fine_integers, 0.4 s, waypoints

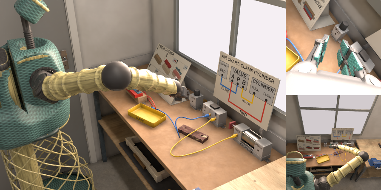R 782 -341 168, 59 51 -62, 71 -70 11, 34. Camera -92 -1729 1109, 35 79 -49, 90 -43 -5
78163,-34122,16786,-24005,-10778,-12156,3432

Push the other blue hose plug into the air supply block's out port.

74205,-27398,16747,-19902,-15090,-9719,3435
